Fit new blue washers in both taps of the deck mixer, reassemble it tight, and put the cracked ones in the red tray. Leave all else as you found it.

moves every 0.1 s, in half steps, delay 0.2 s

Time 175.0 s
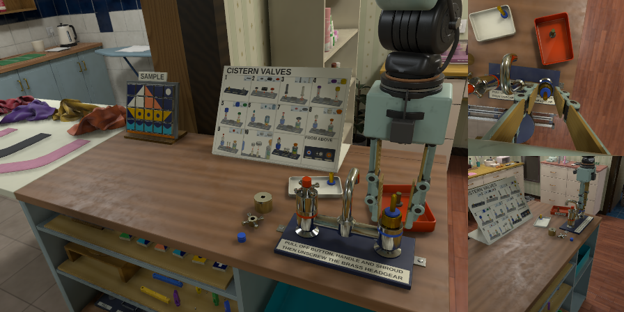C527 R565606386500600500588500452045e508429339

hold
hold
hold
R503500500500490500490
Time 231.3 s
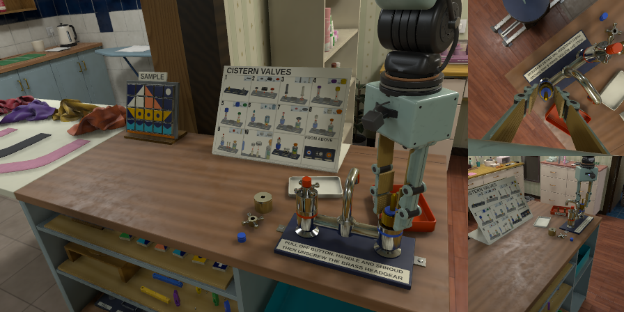C527 R565606386500600500455500589045e508429339

R500500500500414500500
R500500500499416499500
R500502500499416499500
R500500500500416500500
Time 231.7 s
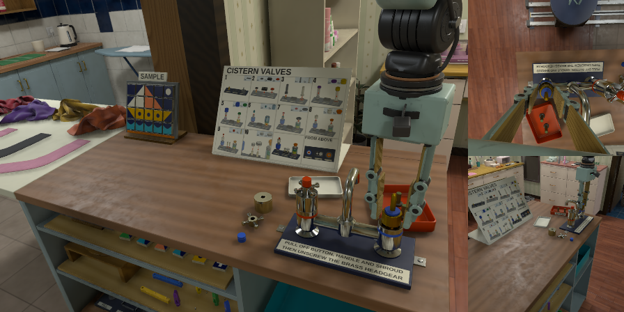C527 R565606386500600500412500547045e508429339

R500500500500416500500
R500500500500416500500
R499500501500416500500
R500500500500416500500
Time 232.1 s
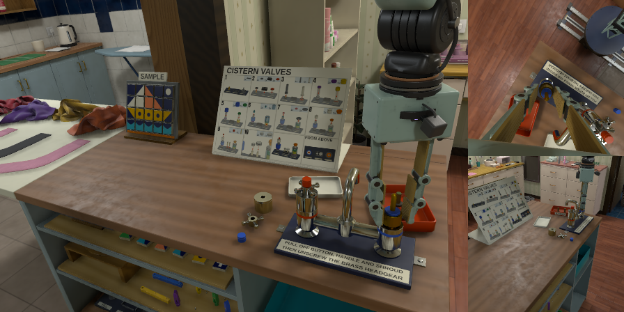C527 R565606386500600500401500487045e508429339

R500500500500416500500
R500500500500416500500
R500500500500416500500
R500500500500416500500
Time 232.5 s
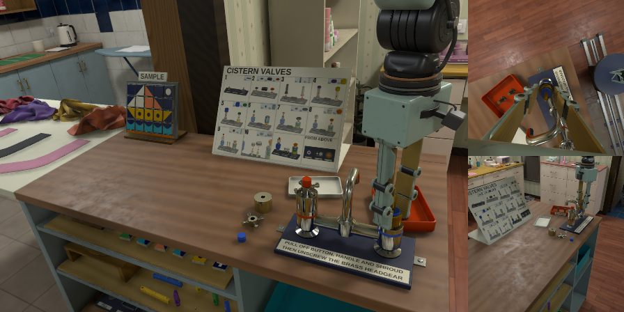C527 R565606386500600500427500432045e508429339

R500500500500414500500
R500500500500414500500
R500500500500424500500
R500500500500442500500
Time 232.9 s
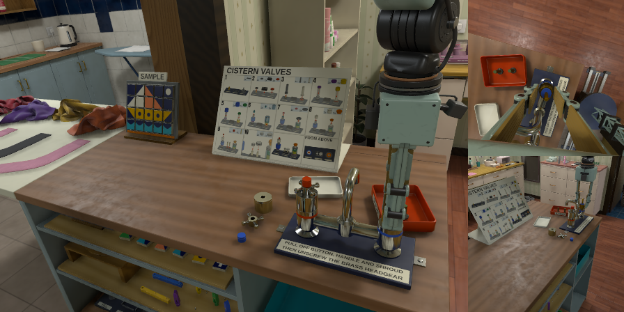C527 R565606386500600500480500402045e508429339

R500500500500462500500
R500500500500482500500
hold
hold
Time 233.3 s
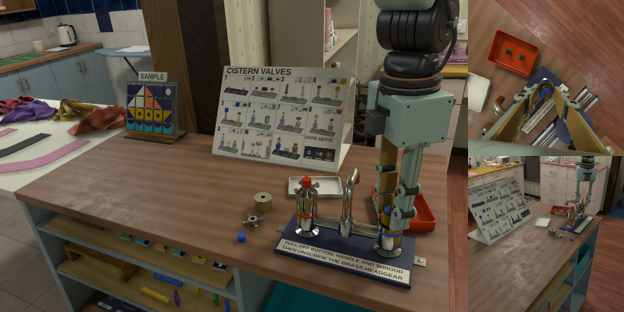C527 R565606386500600500511500401045e508429339

R500500500500502500478
hold
hold
hold
hold
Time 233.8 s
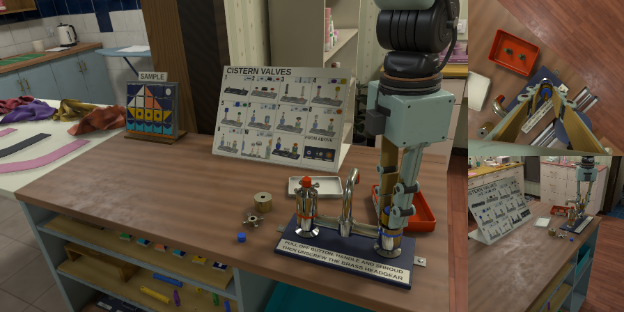C527 R565606386500600500511500401033e508429339

hold
R500500500500506500500
R500502500500522500500
R500504500500544500500
R500504500500566500500
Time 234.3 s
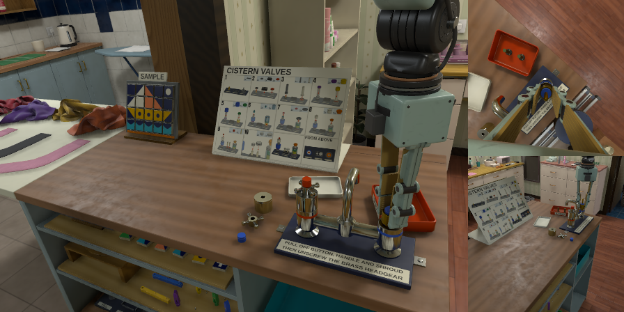C527 R565606386500600500504500400032e508429339

R500504500500580500500
R500504500500584500500
R500504500500586500500
R500504500500586500500
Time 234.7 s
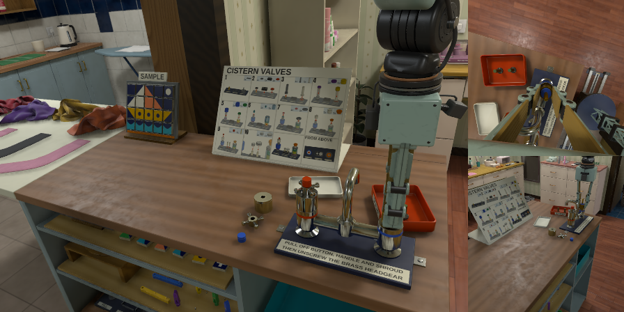C527 R565606386500600500453500412032e508429339

R501504501500586500500
R501504501500584500500
R501504501500584500500
R501504501500586500500
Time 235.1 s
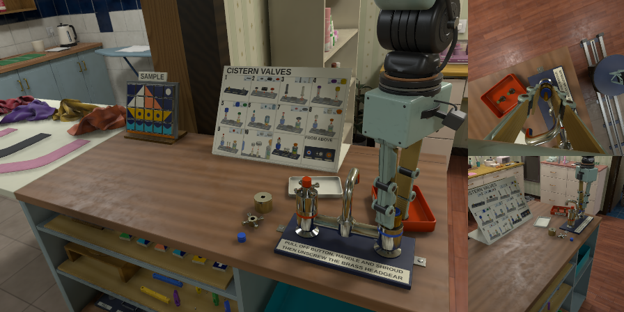C527 R565606386500600500410500456032e508429339

R501502501500586500500
R501502501500586500500
R501502501501586499500
R501502501500584500500
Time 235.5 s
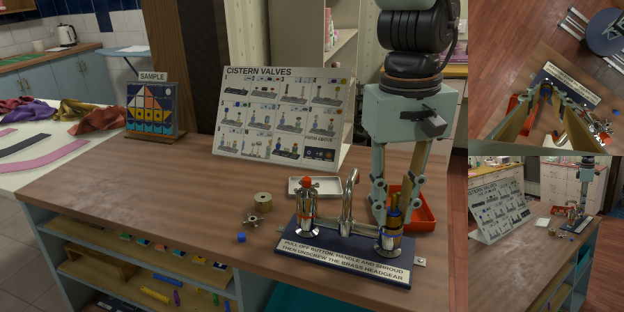C527 R565606386500600500401500516032e508429339

R501502501500584500500
R501502501501586499500
R501502501500586500500
R501502501500584500500
